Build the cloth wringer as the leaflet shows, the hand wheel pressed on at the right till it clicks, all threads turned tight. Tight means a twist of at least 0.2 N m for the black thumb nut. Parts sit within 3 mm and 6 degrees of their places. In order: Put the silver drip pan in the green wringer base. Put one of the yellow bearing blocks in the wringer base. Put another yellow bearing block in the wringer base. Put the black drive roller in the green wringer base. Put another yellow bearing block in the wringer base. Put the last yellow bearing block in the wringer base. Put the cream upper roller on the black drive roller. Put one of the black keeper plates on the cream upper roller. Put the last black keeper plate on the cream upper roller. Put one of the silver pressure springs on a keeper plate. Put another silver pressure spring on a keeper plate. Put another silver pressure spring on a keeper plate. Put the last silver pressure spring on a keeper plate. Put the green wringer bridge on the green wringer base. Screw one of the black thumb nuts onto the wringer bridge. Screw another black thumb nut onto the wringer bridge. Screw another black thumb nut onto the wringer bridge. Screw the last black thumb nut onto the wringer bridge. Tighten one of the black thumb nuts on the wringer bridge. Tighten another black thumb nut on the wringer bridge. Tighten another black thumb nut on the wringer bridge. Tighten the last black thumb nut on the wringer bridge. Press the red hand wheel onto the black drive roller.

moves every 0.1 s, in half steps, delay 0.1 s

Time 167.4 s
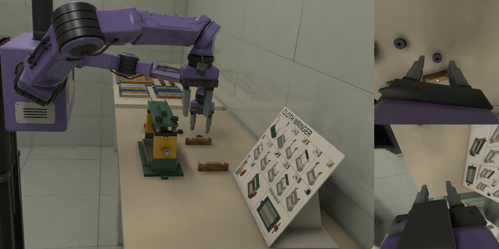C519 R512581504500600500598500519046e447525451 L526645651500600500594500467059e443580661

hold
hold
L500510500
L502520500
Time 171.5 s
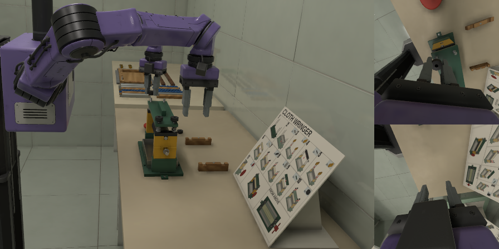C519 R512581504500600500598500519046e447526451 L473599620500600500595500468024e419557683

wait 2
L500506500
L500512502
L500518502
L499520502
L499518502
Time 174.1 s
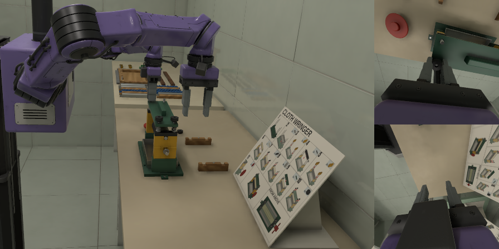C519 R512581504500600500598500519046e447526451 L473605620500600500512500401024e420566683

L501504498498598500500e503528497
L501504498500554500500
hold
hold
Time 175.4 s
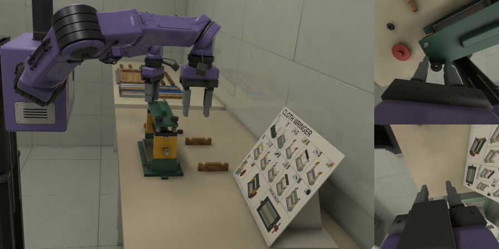C519 R512581504500600500598500519046e448526450 L474606620500600500459500409039e421571682

hold
L503478503
L507458511500496500500
L523446531500486500500
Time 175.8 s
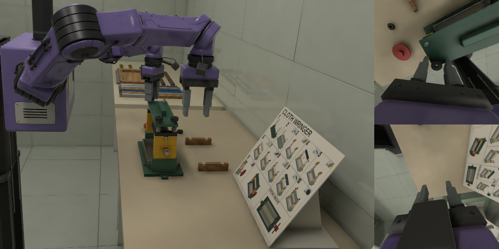C519 R512581504500600500598500519046e448526450 L474604620500600500460500409039e421570682

L539448556500476500500
L554460581500468500500
L563476593500464500504e495496503
L564498595500464500500e497508503
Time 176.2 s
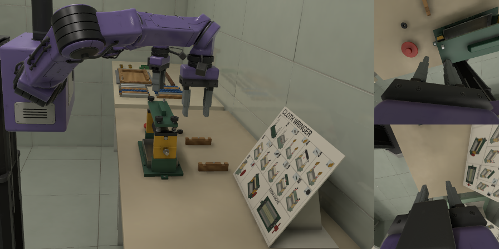C519 R512581504500600500598500519046e448526450 L480596630500600500473500404039e420565683

L558522588500466500504
L551550578500470500500
L544574567502474500505
L540596560502478500500
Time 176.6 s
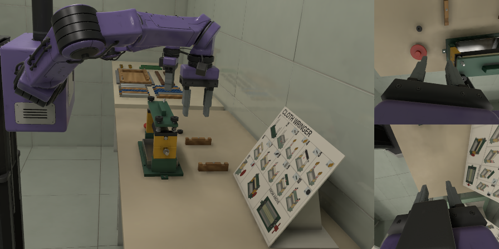C519 R512581504500600500598500519046e448526450 L490600644499600500492500400052e420567683

L537610555502480500506e495556497
L536618553500480498500
L534622551500480498500
L534622551501480498500
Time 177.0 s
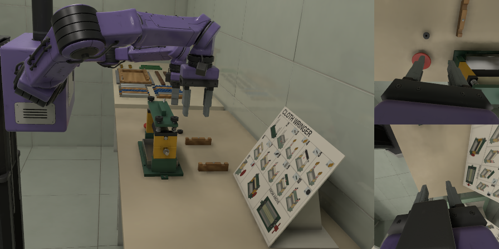C519 R512581504500600500598500519046e448526450 L497618653499600500504500400058e419575682

L533620549501482498500
L530608544501484498500e509542485
L526594539501486498500e508542483
L520570528501488498500
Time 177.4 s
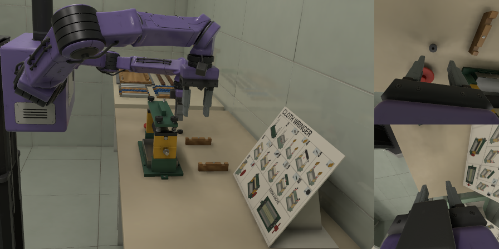C519 R512581504500600500598500519046e448526450 L502636661499600500515500401058e420582680

L511548520
L506526509
hold
hold
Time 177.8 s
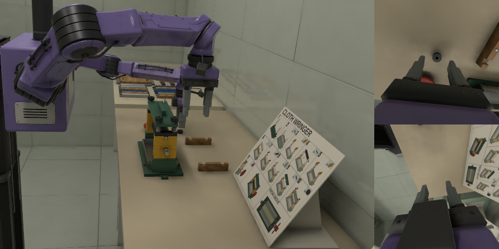C519 R512581504500600500598500519046e448526450 L504644665500600500519500402058e421586679

L500502500500500500500
hold
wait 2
L500508500
L500520500
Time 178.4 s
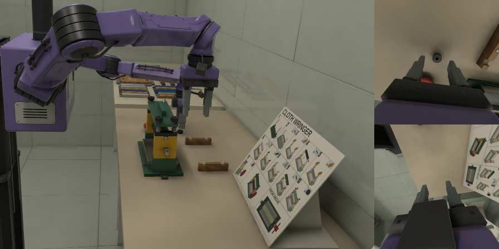C519 R512581504500600500598500519046e448526450 L504645665500600500519500402058e421587678

L500534500
L502542500
L500538500
L500528498
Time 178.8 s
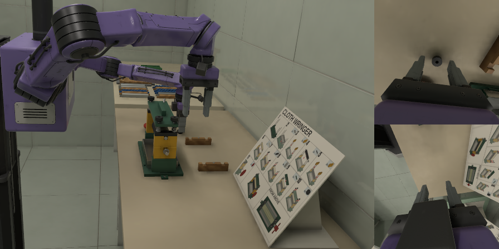C519 R512581504500600500598500519046e448526450 L504650665500600500519500402058e422588678

hold
hold
hold
L500500500500500500460
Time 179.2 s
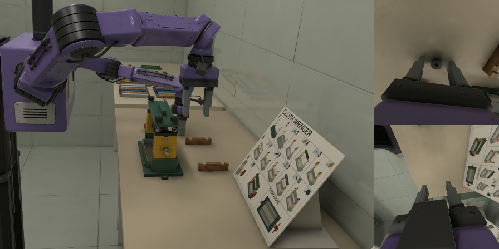C519 R512581504500600500598500519046e448526450 L504653664500600500519500402058e422589677

L500500502500500500460
L500500502500500500460
L500500500500500500474
L500498500
L500488500
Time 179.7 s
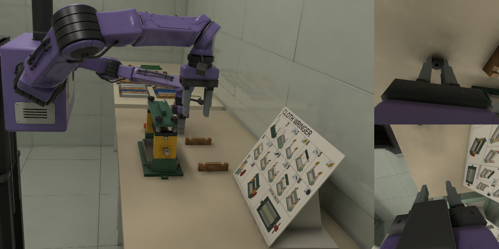C519 R512581504500600500598500519046e448526450 L504653665500600500519500402026e422589677

L500474498
L497448495e496486507
L495424487e494480510
L487402472e495470514
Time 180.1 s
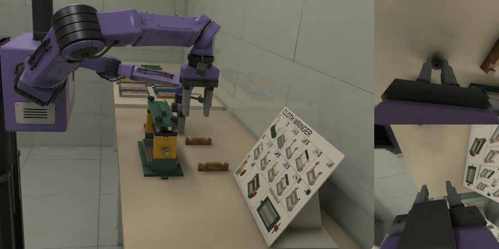C519 R512581504500600500598500519046e448526450 L504649664500600500519500402026e421588678

L483388459e499462513
L479380450
L475376442
L472374441
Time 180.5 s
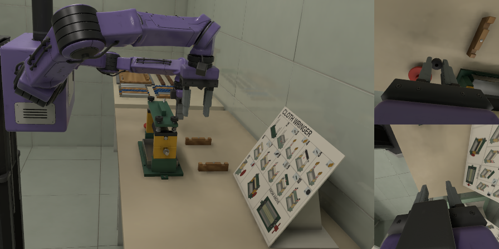C519 R512581504500600500598500519046e448526450 L502632659501600500519500402026e421582680

L472376439e509444504
L470386433e514450498
L468400424e514456497
L463422410
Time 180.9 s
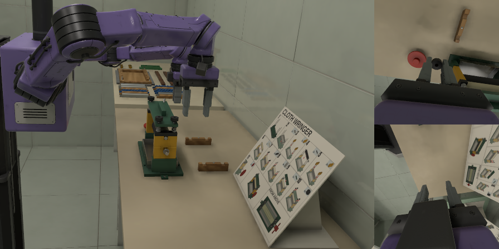C519 R512581504500600500598500519046e448526450 L497611649501600500519500402026e421573681

L458442401
L456466400
L457482406
L466492424
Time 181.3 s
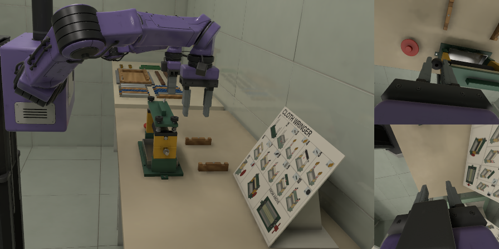C519 R512581504500600500598500519046e448526450 L491600633500600500519500402026e424566680

L476496446
L486498470
L495502487
hold
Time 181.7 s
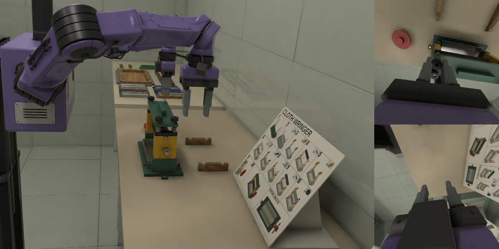C519 R512581504500600500598500519046e448526450 L486599623500600500519500402026e427564679

hold
L500500500
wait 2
L500506500e502512500
L498512500
